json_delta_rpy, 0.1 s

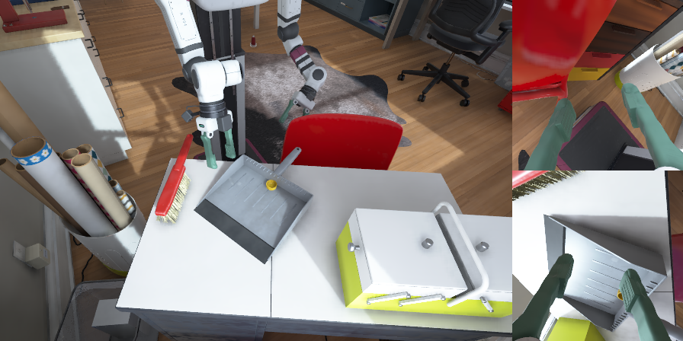R 461 -244 869, 36 -7 -93, -35 91 -21, 56. L 290 118 726, 28 -72 -63, -44 -68 58, 56. Camera 928 -413 1382, -56 34 -76, 49 87 3

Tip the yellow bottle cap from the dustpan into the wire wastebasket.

{"right": {"position": {"x": 10.4, "y": 13.8, "z": -1.7}, "rotation": {"roll": -0.9, "pitch": 2.5, "yaw": 8.1}}}
